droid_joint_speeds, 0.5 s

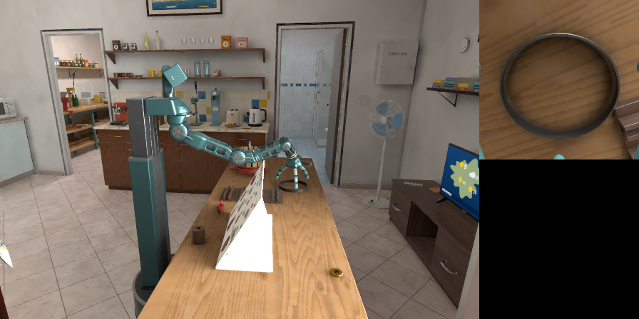R joints -4 59 54 19 -77 152, 704 78 34, 0 0 -100, -83 -55 0, 148, tips 0 -103 140, 89 51 141, -89 52 141. Torso joints 548. Base. Camera 530 -1554 635, -8 96 -28, 100 8 0

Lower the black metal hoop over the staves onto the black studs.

[0.00, -0.03, -0.05, 0.01, 0.07, -0.02, 0.00, 0.000, 0.011, 0.011, -0.013, -0.008, 0.009, 0.011, -0.007, 0.007, 0.000, 0.000, 0.000, 0.000]
